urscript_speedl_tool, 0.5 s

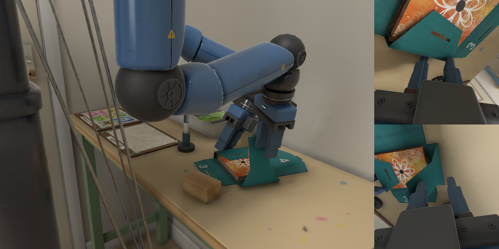R 184 305 683, -4 99 16, 30 17 -94, 35. L 107 380 853, -49 86 -17, -60 -47 -65, 28. Base. Camera 410, 0 34 94, 100 0 0

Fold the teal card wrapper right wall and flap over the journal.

speedl(in_tool([0.001, 0.079, 0.137, -0.30, 0.00, 0.00]), a=5) # right
rq_move(119) # right
speedl(in_tool([0.000, 0.000, 0.000, 0.00, 0.00, 0.00]), a=5) # left
rq_move(185) # left
set_base([0.000, 0.000, 0.000])
